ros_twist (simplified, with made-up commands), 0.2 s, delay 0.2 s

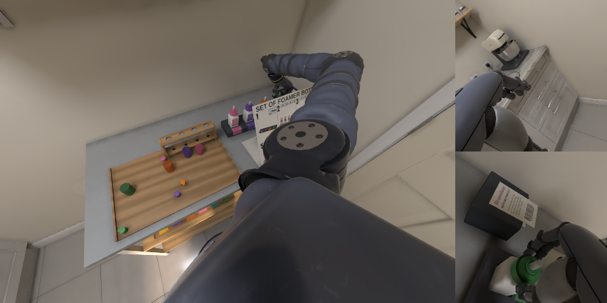R 286 -799 126, 0 1 -100, -61 -80 0, 34, tips 15 22 124, 24 72 125, 6 70 125, -10 43 56, -22 42 51. L 429 420 316, 32 11 -94, -88 -32 -34, 96, tips 15 12 123, 21 -106 124, 4 -106 125, -13 -107 122, -28 -104 102. Base. Head -54 55. Camera 92 -57 633, 34 -46 -82, -81 -59 0

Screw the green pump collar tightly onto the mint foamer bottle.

right_twist: {linear: {x: 0.001, y: 0.004, z: 0.000}, angular: {x: -0.01, y: 0.03, z: -0.35}}
right_gripper: {position: 0.019}
right_thumb: {thumb_x: 0.000, thumb_y: 0.000, thumb_z: 0.000}
right_index: {index_x: 0.000, index_y: 0.000, index_z: 0.000}
right_middle: {middle_x: 0.000, middle_y: 0.000, middle_z: 0.000}
right_ring: {ring_x: 0.000, ring_y: 0.000, ring_z: 0.000}
right_little: {little_x: 0.000, little_y: 0.000, little_z: 0.000}
left_twist: {linear: {x: 0.000, y: 0.000, z: 0.000}, angular: {x: 0.00, y: 0.00, z: 0.00}}
left_gripper: {position: 0.096}
left_thumb: {thumb_x: 0.000, thumb_y: 0.000, thumb_z: 0.000}
left_index: {index_x: 0.000, index_y: 0.000, index_z: 0.000}
left_middle: {middle_x: 0.000, middle_y: 0.000, middle_z: 0.000}
left_ring: {ring_x: 0.000, ring_y: 0.000, ring_z: 0.000}
left_little: {little_x: 0.000, little_y: 0.000, little_z: 0.000}
cmd_vel: {linear: {x: 0.000, y: 0.000}, angular: {z: 0.00}}
head: {pan: 0.00, tilt: 0.00}
